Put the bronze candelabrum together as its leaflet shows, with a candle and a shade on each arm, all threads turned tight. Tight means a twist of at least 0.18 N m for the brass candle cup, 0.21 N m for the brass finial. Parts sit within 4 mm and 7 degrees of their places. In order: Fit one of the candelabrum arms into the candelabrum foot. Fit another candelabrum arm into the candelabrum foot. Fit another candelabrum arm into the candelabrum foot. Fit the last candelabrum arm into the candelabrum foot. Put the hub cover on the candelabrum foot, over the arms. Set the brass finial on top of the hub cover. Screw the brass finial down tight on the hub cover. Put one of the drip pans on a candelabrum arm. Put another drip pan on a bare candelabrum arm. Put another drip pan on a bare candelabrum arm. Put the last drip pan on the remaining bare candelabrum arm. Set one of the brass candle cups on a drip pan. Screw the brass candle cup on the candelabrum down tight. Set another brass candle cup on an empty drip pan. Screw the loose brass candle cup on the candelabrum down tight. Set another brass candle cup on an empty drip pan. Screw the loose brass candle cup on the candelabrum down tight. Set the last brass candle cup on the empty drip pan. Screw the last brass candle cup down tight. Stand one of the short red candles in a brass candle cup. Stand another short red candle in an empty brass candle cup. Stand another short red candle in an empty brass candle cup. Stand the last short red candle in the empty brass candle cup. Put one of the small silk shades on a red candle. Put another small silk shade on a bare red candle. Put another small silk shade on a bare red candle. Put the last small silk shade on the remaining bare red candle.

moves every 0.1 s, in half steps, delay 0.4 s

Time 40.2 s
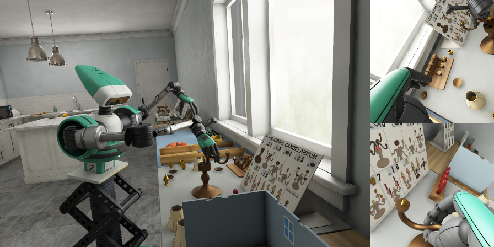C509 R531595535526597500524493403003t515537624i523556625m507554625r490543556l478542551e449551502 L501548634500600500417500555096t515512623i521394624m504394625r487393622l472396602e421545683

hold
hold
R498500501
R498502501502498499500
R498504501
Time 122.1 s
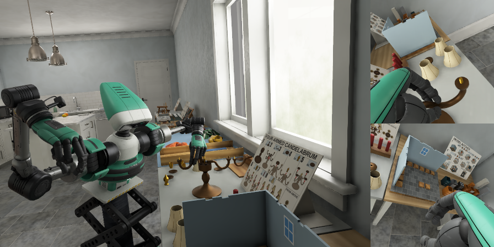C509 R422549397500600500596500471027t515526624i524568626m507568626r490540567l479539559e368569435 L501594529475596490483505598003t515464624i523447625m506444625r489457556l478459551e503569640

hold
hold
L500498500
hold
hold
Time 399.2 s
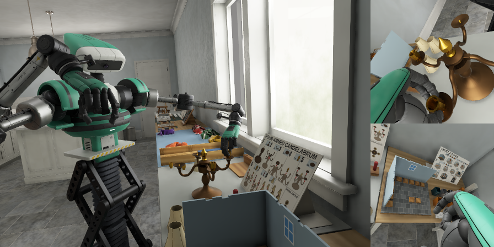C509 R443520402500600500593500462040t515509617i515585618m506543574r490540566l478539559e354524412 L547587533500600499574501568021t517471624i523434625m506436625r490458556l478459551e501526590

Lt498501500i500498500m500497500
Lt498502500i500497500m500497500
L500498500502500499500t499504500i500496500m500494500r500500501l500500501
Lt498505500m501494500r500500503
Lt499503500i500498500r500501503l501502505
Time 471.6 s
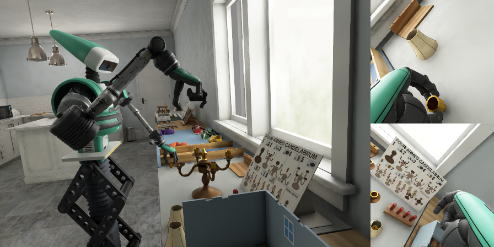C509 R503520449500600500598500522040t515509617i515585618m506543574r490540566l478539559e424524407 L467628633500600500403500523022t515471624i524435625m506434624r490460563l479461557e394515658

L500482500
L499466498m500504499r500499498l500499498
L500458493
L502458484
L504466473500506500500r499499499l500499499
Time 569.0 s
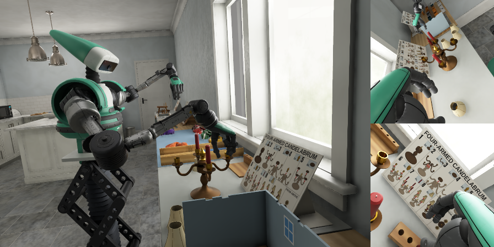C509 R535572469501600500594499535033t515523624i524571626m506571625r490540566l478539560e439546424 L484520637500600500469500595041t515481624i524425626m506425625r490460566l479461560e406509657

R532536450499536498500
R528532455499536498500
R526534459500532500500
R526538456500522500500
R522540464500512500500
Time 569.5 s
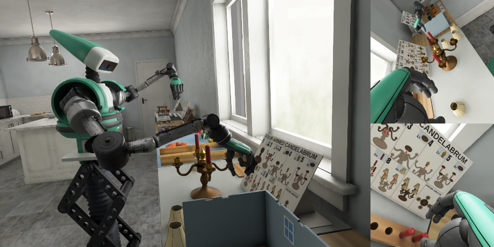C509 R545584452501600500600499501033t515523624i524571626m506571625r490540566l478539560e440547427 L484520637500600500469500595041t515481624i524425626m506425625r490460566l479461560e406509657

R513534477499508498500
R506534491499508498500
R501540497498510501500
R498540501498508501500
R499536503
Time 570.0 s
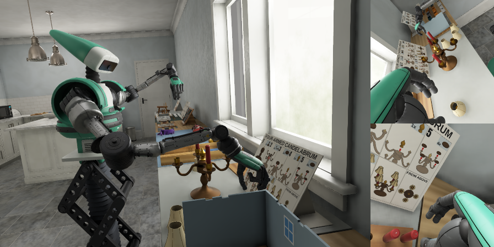C509 R552593443500600501598500482033t515523624i524571626m506571625r490540566l478539560e443549431 L484520637500600500469500595041t515481624i524425626m506425625r490460566l479461560e406509657

R500524500
R499512498
hold
hold
hold
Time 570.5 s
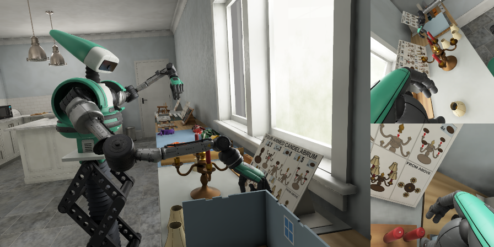C509 R552602443500600500597500477033t515523624i524571626m506571625r490540566l478539560e444551434 L484520637500600500469500595041t515481624i524425626m506425625r490460566l479461560e406509657

R499514503
R498528504
R497534502
R498528501
R500522500
R500518500
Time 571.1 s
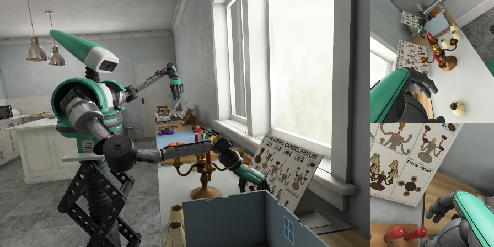C509 R551605443500600500597500477033t515523624i524571626m506571625r490540566l478539560e443552434 L483520637500600500469500595041t515481624i524425626m506425625r490460566l479461560e406509657

R500510500
hold
hold
Rt500502500i500496499m500498500
Rt500508500i500490499m500493500
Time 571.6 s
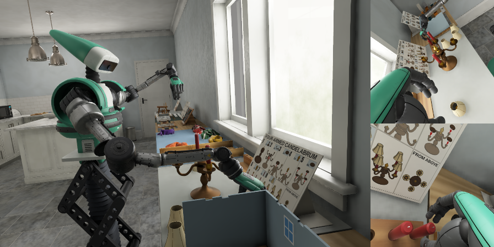C509 R551611443500600500597500477033t515523624i524571626m506571625r490540566l478539560e444554436 L484520637500600500469500595041t515481624i524425626m506425625r490460566l479461560e406509657

Rt500512500i500489500m500489500
Ri500496500m500490500
Rt500503500i499496500m500496500
Rt501501499i499498499m500500499
Rt501507498i499496499m500498499r500500499l501501499
Rt502513496i499494498m500495498r500500497l501501497
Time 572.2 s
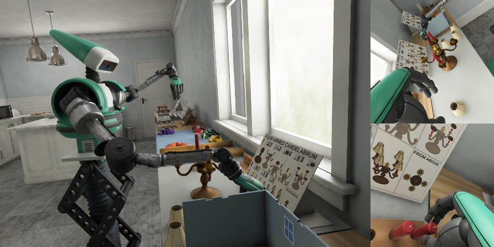C509 R551611443500600500597500477015t514531624i524561626m506562625r490540566l478539560e444554436 L484520637500600500469500595041t515481624i524425626m506425625r490460566l479461560e406509657

Rt501510497i499496499m500496499
Ri499495499r500500497l501500497
Rr500500497
Rt500508498i499494498l500500498
Rr500500497l500500498
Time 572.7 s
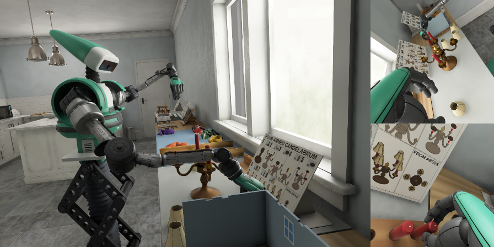C509 R551611443500600500597500477013t515533624i524560625m506561625r490540564l479540558e444554436 L484520637500600500469500595041t515481624i524425626m506425625r490460566l479461560e406509657

R500498500
R500482500m500496498r500501497l500501498
R500466500
R499454498
R499452498r500501498l500501498
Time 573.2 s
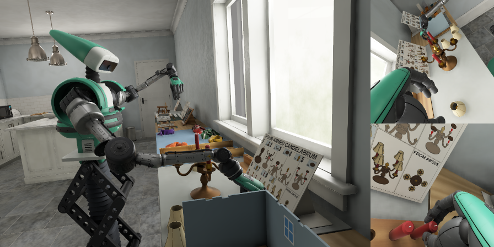C509 R551611443500600500597500477013t515533624i523560625m506561625r490540560l479540554e444554436 L484520637500600500469500595041t515481624i524425626m506425625r490460566l479461560e406509657

R500460500
R497470502
R486472500
R474466498
R466464499i500496499r500501500e473490465
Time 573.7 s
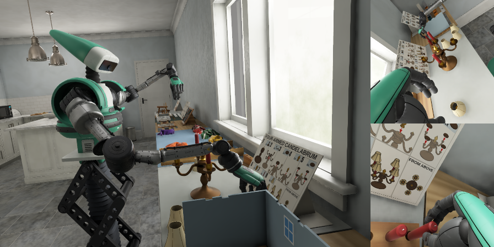C509 R551602443500600500597500477013t515532624i523560625m506561625r490542557l478541551e443551433 L483520637500600500469500595041t515481624i524425626m506425625r490460566l479461560e406509657

R463464498
R475456502t500511497i499495499
R491444508502498499500t500512496i499494498m500495498
R501428523502496499500t501513496
R502418544500494500500t501513496i499493498m499493498
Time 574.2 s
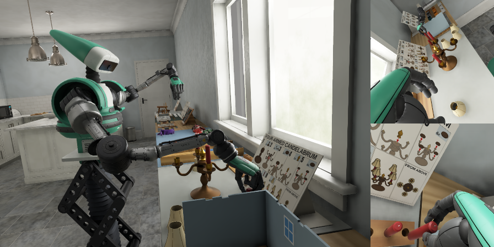C509 R546594443500600500597500477013t515532624i524560625m506561625r490542556l478542551e438550427 L484520637500600500469500595041t515481624i524425626m506425625r490460566l479461560e406509657

R502422573500490500500
R502438594499488498500
R503456606499488498500
R503468610500490500500
R504472615502492499500e540498546
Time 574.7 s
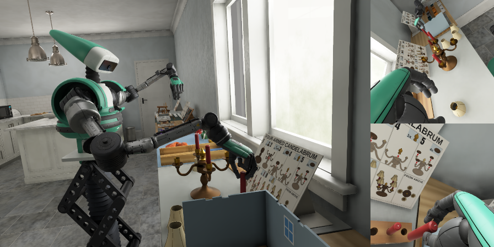C509 R544577449501600500598499480012t514533624i524560625m506561625r490543556l478542551e441546426 L484520637500600500469500595041t515481624i524425626m506425625r490460566l479461560e406509657

R504474615501492497500
R503474613499492498500
R503474613500492500500
R503472613502492499500
R504472615501492497500
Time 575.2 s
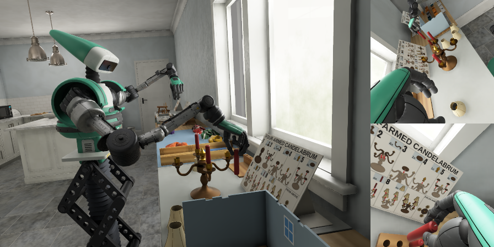C509 R544567477503600500599497490012t514533624i524559626m505560625r490543556l478542551e451546437 L484520637500600500469500595041t515481624i524425626m506425625r490460566l479461560e406508657

R503474613501492497500
R503474610499492498500
R503476599499492498500
R502480587501492497500e522476555
R500494565
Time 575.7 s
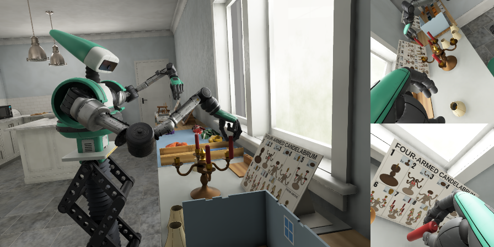C509 R545560507504600500600496497012t514533624i524559626m505560625r490543556l478542551e460544455 L484520637500600500469500595041t515481624i524425626m506425625r490460566l479461560e406509657

R501508545
R500522522500498500500
R500524507
R500516500
hold
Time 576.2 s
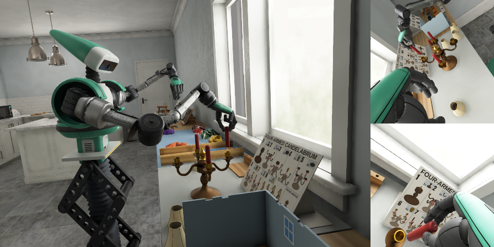C509 R545556529505600500600495502012t514533624i524559626m505560625r490543556l478542551e465540469 L484520638500600500469500595041t515481624i524425626m506425625r490460566l479461560e406508657

R499500498
hold
hold
hold
R500502500502500499500
R499506498
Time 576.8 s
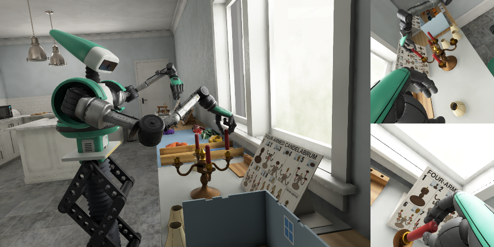C509 R545560531505600500600495503012t514533624i524559626m505560625r490543556l478542551e464541469 L483520637500600500469500595041t515481624i524425626m506425625r490460566l479461560e406508657

R499506498503500501500
R499506498503500501500
Ri498492497
hold
hold
R500502500
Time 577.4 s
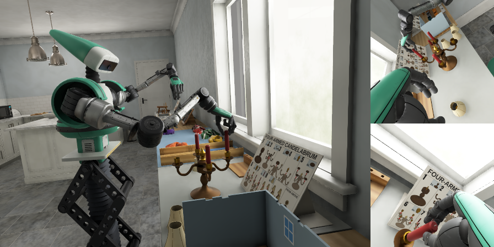C509 R545561531505600502600495503012t514533624i524559626m505560625r490543556l478542551e464542469 L484520637500600500469500595041t515481624i524425626m506425625r490460566l479461560e406508657

R500506500
R498508501
R498510501
R500512500
R500514500
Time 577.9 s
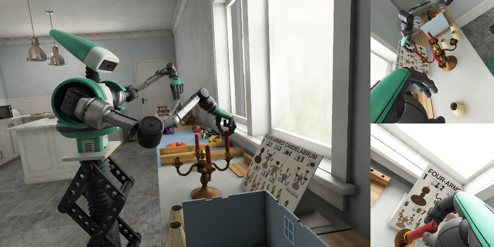C509 R545562531505600502600495503012t514533624i524559625m505560625r490543556l478542551e463543468 L484520637500600500469500595041t515481624i524425626m506425625r490460566l479461560e406508657

R500516500
R500518500
R500518500
R500514500
hold
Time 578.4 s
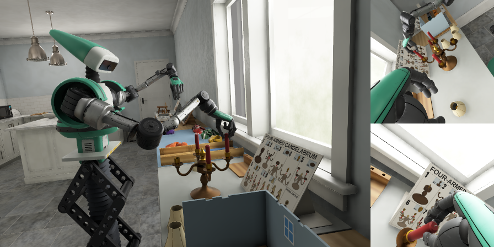C509 R545566531505600502600495503012t514533624i524559625m505560625r490543556l478542551e463544468 L484520637500600500469500595041t515481624i524425626m506425625r490460566l479461560e406508657

hold
hold
Rt501507498i499496499m500497498
Rt500501500i500499500m500499500
Rt500499500i500501500m500501500
Rt500499500i500502500m500502500
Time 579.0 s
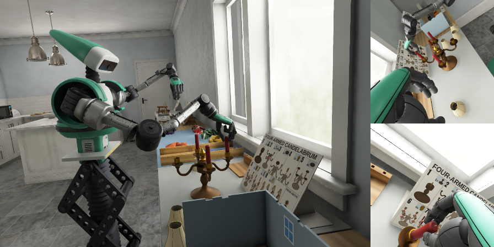C509 R545569531505600502600495503014t514532624i524560626m505561625r490543556l478542551e462545468 L483520637500600500469500595041t515481624i524425626m506425625r490460566l479461560e406508657

Rt500498500i500502500m500502500
Rt500498500i500503500m500503500
Rt501492500i500509500m500508500r500500503l500499503
Ri500509500m500508500r500499504
Rm501506500r500497504l501498506
Rr500498505
Rr500499505l500500503
Rr500501503l500500502
R499490498r500500502l500500502
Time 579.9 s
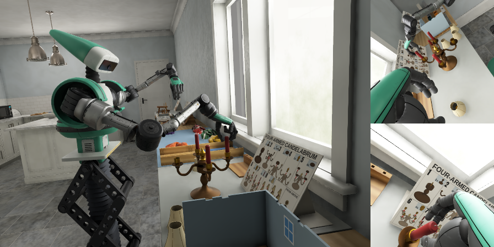C509 R545569531505600502600495503031t515524624i524570626m505570625r490542559l478540554e462545468 L484520637500600500469500595041t515481624i524425626m506425625r490460566l479461560e406508657

R499476498r500500502
R500462500
R498456501
R499454496
R501460487
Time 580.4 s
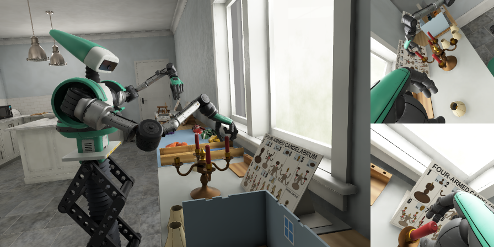C509 R545567531505600502600495503034t515523624i524571626m506572625r490540565l478539559e463545468 L484520637500600500469500595041t515481624i524425626m506425625r490460566l479461560e406508657

R501476473500498500500
R501500458500492500500
R501526440499486503500
R503542421499484503500e477520432
R505552409499482503500
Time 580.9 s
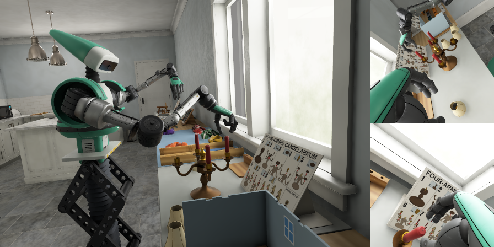C509 R545557529505600502600495503034t515523624i524571626m506572625r490540566l478539559e464541467 L483520638500600500469500595041t515481624i524425626m506425625r490460566l479461560e406508657

R503554402499480503500
R503554402501480502500
R503554402500482500500
R503554402498482501500
R505554401499480503500
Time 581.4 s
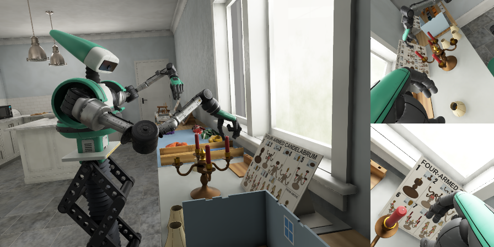C509 R546566511503600502599496517034t515523624i524571626m506572625r490540566l478539559e458546451 L484520637500600500469500595041t515481624i524425626m506425625r490460566l479461560e406509657

R505556401499480503500
R503556400498482501500
R503554402498482501500
R502552405498482501500
R502548412498482501500
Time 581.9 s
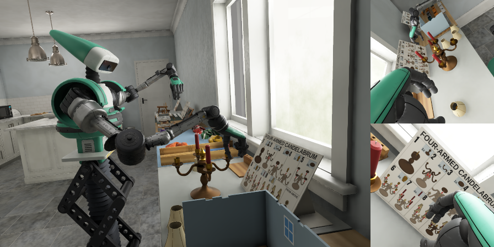C509 R547580486502600502594498534034t515523624i524571626m506572625r490540566l478539559e449549437 L483520637500600500469500595041t515481624i524425626m506425625r490460566l479461560e406509657

R502540427498482501500
R501534447498486501500
R502532463
R499534477
R500532488
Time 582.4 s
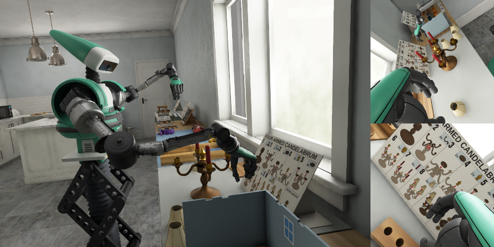C509 R548594461500600501587499549034t515523624i524571626m506572625r490540566l478539559e446548433 L483520637500600500469500595041t515481624i524425626m506425625r490460566l479461560e406509657

R499524498
hold
R500502500
hold
hold
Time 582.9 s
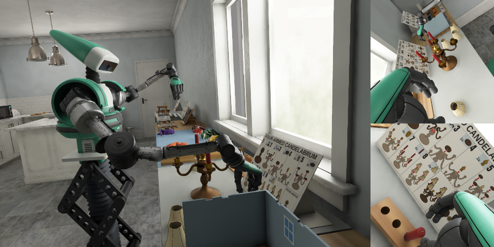C509 R548602454500600500585500552034t515523624i524571626m506572625r490540566l478539559e446549434 L483520637500600500469500595041t515481624i524425626m506425625r490460566l479461560e406509657

R500514500
R500528500
R500534500
R502528499
R500524500
R498518501
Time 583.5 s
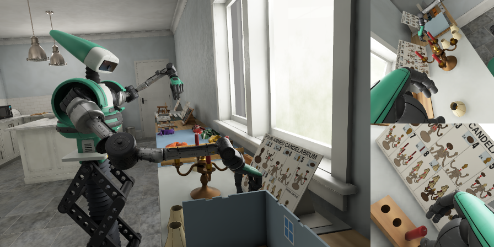C509 R549605454500600500585500552034t515523624i524571626m506572625r490540566l478539559e446550435 L483520637500600500469500595041t515481624i524425626m506425625r490460566l479461560e406509657

R500510500
hold
hold
Rt500503500i500496500m500497500
Rt500508500i500490500m500492500
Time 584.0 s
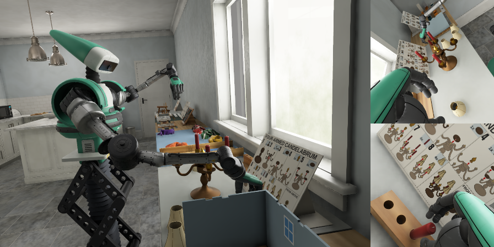C509 R549611454500600500585500552034t515523624i524571626m506572625r490540566l478539559e447552437 L484520637500600500469500595041t515481624i524425626m506425625r490460566l479461560e406509657

Rt500512500i500488500m500488500
Ri500493500m500495500
Rt500503500i499496500m500495500
Rt501502499i499496499m500498499
Rt501507497i499493497m500496498r500500498l501500498
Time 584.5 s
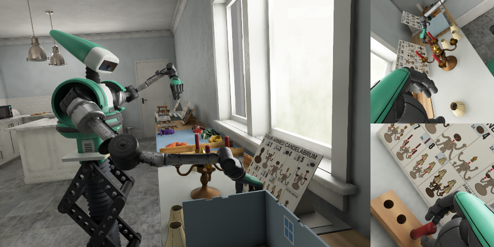C509 R549611454500600500585500552018t515530624i524562626m506564626r490540566l478539559e447552437 L484520637500600500469500595041t515481624i524425626m506425625r490460566l479461560e406509657

Rt502513496i499492497m499495498r500500497
Rt502513496l501500497
Rt502514496i498492498m500495498r500500497
Rt502511497m500496499r500500497l500500498
Rt502509498i498493498m500497499r500500497l500500498
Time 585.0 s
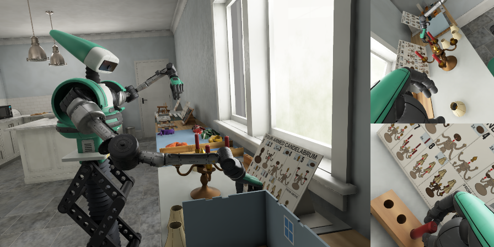C509 R549612454500600500585500552012t514532624i524559625m506560625r490540564l479539558e447552437 L484520637500600500469500595041t515481624i524425626m506425625r490460566l479461560e406509657

Rr500500497l500501498
R500498500r500500497l500501498
R500488500l500501498
R499478498t501509498m500498499r499501498l500501498
R499470498i499494498l500501498
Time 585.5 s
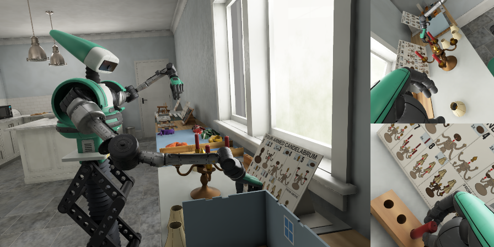C509 R549612454500600500585500552012t515532624i524559626m506559625r491540560l479540554e447552437 L484520637500600500469500595041t515481624i524425626m506425625r490460566l479461560e406509657

R500470500
R501470502t502508498r500501499e500486488
R500470500r500502499
R498470501t501507498m500498499
R497472502
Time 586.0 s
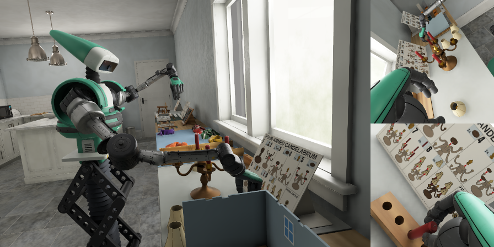C509 R549606454500600500585500552012t514532624i524560626m506560625r490541557l478541551e446551435 L483520637500600500469500595041t515481624i524425626m506425625r490460566l479461560e406509657

R497472502
R495470503
R494466509500496500500
R490462511500492500500t502509497
R485444517502488499500
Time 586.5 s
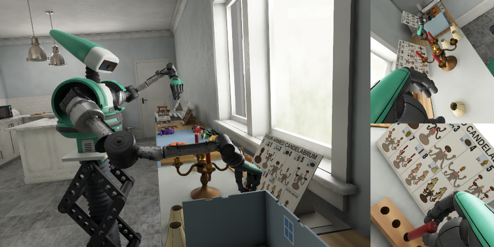C509 R548599454500600500585500552013t514532624i524559626m506559625r490543556l478542551e446548433 L484520637500600500469500595041t515481624i524425626m506425625r490460566l479461560e406509657

R477426523503486501500
R472408530501484502500t502510497i499493498m500497499
R469398533500482500500t502512497i499492498m500496499
R468392535502480499500t502513496i498491497m500496498
R468392535503480501500t502513496m500495498
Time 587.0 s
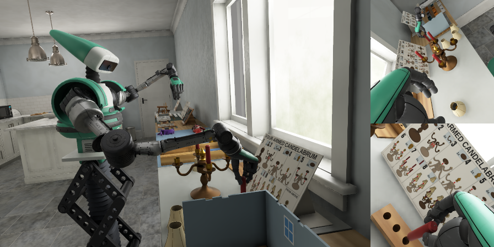C509 R545586458501600501581499559012t514532624i524560626m506560625r490543556l478542551e444546429 L484520637500600500469500595041t515481624i524425626m506425625r490460566l479461560e406509657

R468392535501480502500
R466394536501480502500m500496498
R463398541501478502500
R454406550503474501500e517470501
R442424562503476501500
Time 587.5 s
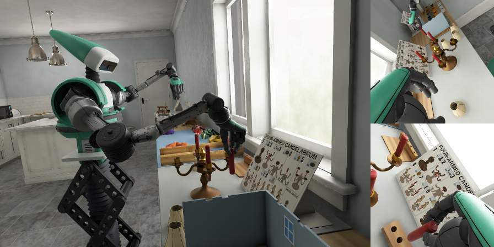C509 R536559467501600501570499571012t514533624i524559626m506559625r490543556l478542551e445539425 L483520637500600500469500595041t515481624i524425626m506425625r490460566l479461560e406509657

R434446570501480502500
R427470579501482502500
R423490584501482502500
R420506586501482502500
R422516585503482501500
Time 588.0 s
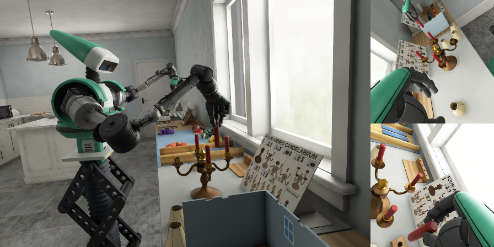C509 R523538480501600502554498584012t514533624i524559626m506559625r490543556l478542551e448533426 L484520637500600500469500595041t515481624i524425626m506425625r490460566l479461560e406509657

R425528583503480501500
R426536580501480502500
R429546578501482502500t502511497m500497499
R433552573503482501500t502512497m500496499
R442550562503482501500t502511497m500497499
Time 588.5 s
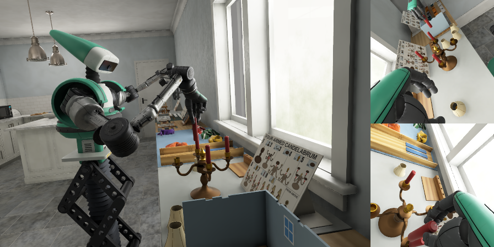C509 R503540502501600502540498592012t514533624i524559626m506559625r490543556l478542551e447538427 L483520637500600500469500595041t515481624i524425626m506425625r490460566l479461560e406509657

R453544548501484502500t502510497i499493497
R465540535500490500500t502509497m500498499
R479538523t502509498i499493498
R490534511
R495530503
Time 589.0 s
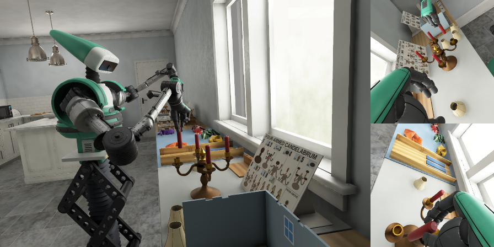C509 R486552519500600503525497597012t514532624i524559626m506559625r490543556l478542551e446546431 L483520637500600500469500595041t515481624i524425626m506425625r490460566l479461560e406509657

R499518498
hold
Rt502508498
Rm500498500
R500500500t502507498i498494498m500499500
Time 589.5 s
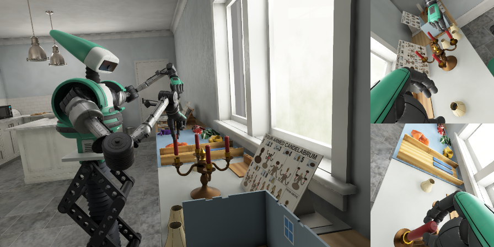C509 R483560522500600503523497597012t514532624i524559626m506560625r490543556l478542551e443549431 L484520637500600500469500595041t515481624i524425626m506425625r490460566l479461560e406509657

R501502502499500503500
R503506501501500504500
R503510501l500500501
R502512499499500503500
R500512500
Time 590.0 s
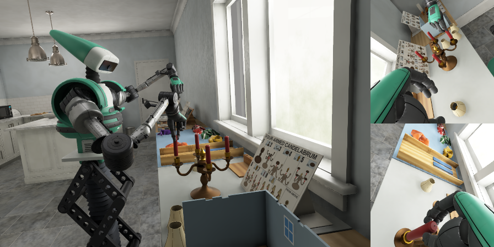C509 R484561522499600503523497597013t514532624i524559626m506560626r490543556l478542551e443549431 L483520637500600500469500595041t515481624i524425626m506425625r490460566l479461560e406509657

R500510500
R500512500t503509498i499493498m500498499l501500499
R500514500
R499520498t503510497i499493497
R499526498t502511497i498492497m500497499
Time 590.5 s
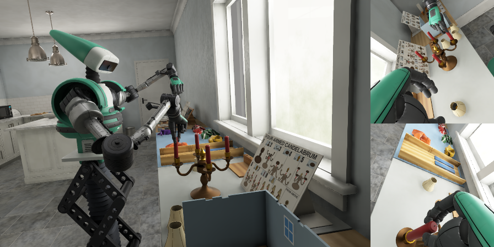C509 R484564522497600503523498597013t514532624i524559626m506560626r490543556l478542552e443550432 L484520637500600500469500595041t515481624i524425626m506425625r490460566l479461560e406509657

R499524498
R499520498t502512496i498492497m500495498
R499518498t502513496m500494498
hold
hold
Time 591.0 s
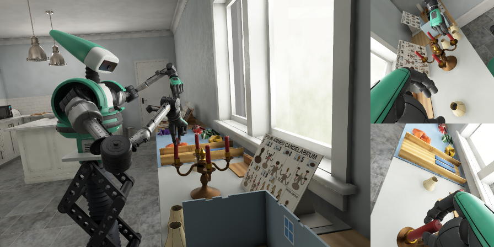C509 R484567523497600503523497597012t515533624i524559625m506561625r490543556l478542551e442551431 L483520637500600500469500595041t515481624i524425626m506425625r490460566l479461560e406509657

R499504498
R499496498
R499490498
R499486498
R500482500t501509497i499494498m499496498
